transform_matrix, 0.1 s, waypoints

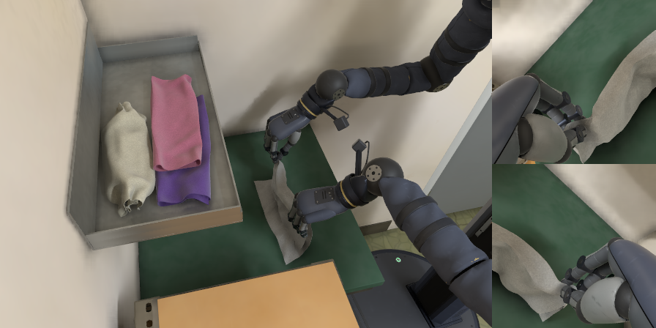R 452 -304 93, 10 1 -99, 99 3 10, 0, tips 21 49 121, 25 60 127, 5 48 123, -12 48 122, -28 50 109. L 462 -104 89, 9 -3 -100, -94 31 -9, 0, tips 19 -47 121, 24 -58 126, 4 -52 123, -12 -50 122, -27 -52 109. Camera 713 286 818, -18 -62 -76, -96 28 -1
right matrix: -0.032 0.994 0.102 0.452 0.999 0.031 0.006 -0.304 0.003 0.102 -0.995 0.093; gripper: 0.000; thumb: 0.021 0.049 0.121; index: 0.025 0.060 0.127; middle: 0.005 0.048 0.123; ring: -0.012 0.048 0.122; little: -0.028 0.050 0.109
left matrix: -0.315 -0.945 0.090 0.462 -0.949 0.314 -0.029 -0.104 -0.001 -0.094 -0.996 0.089; gripper: 0.000; thumb: 0.019 -0.047 0.121; index: 0.024 -0.058 0.126; middle: 0.004 -0.052 0.123; ring: -0.012 -0.050 0.122; little: -0.027 -0.052 0.109

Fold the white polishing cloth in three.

right matrix: -0.031 0.995 0.094 0.443 1.000 0.031 0.001 -0.304 -0.002 0.094 -0.996 0.088; thumb: 0.020 0.073 0.108; index: 0.019 0.035 0.117; middle: 0.005 0.045 0.121
left matrix: -0.315 -0.945 0.081 0.453 -0.949 0.314 -0.027 -0.103 0.000 -0.085 -0.996 0.084; thumb: 0.020 -0.072 0.107; index: 0.020 -0.038 0.117; middle: 0.005 -0.047 0.121
